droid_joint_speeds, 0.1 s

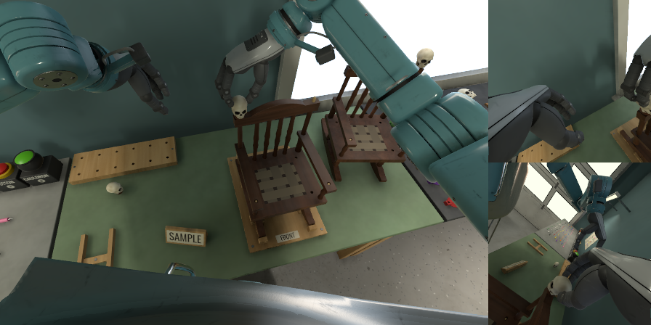R joints 72 3 -49 63 89 -87 -56, 481 60 1129, -4 14 -99, -28 95 15, 25, tips 13 27 125, 25 67 126, 7 68 127. L joints 61 60 -52 134 48 -87 91, 444 216 1142, 13 -32 -94, -93 -36 0, 34, tips 15 -23 124, 24 -71 126, 7 -71 125. Torso joints 416. Base. Camera 104 8 1459, 55 6 -84, 12 -99 0

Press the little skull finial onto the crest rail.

[-0.02, 0.01, 0.00, 0.03, 0.00, 0.00, 0.01, 0.91, 0.017, 0.098, -0.076, -0.008, -0.057, -0.026, -0.002, -0.054, -0.034, 0.00, 0.00, 0.00, 0.00, 0.00, 0.00, 0.00, 0.65, 0.000, 0.000, 0.000, 0.000, 0.000, 0.000, 0.000, 0.000, 0.000, -0.001, 0.000, 0.000, 0.00]
